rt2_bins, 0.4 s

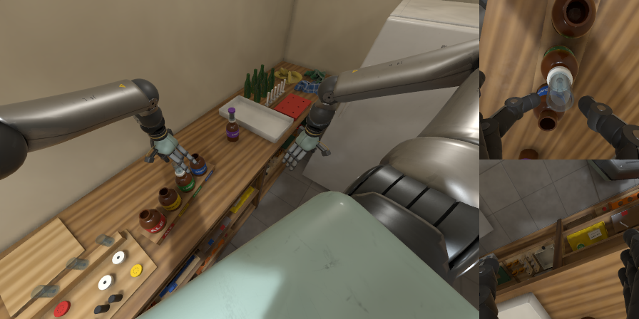R 360 -503 1097, 0 -1 -100, 0 100 -1, 126, tips 0 -75 145, 23 74 147, 0 74 147, -23 74 147. L 607 -22 1119, 0 0 -100, 76 65 0, 40, tips 0 30 145, 23 -82 143, 0 -27 147, -23 -90 140. Base. Camera 119 -43 1658, 52 -32 -79, -52 -85 0

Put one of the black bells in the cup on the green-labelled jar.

0 128 128 128 128 128 128 0 128 128 128 128 128 128 128 128 128 128 128 128 100 167 123 128 128 128 166 128 128 128 128 119 121 128 128 128 128 125 126 128 128 128
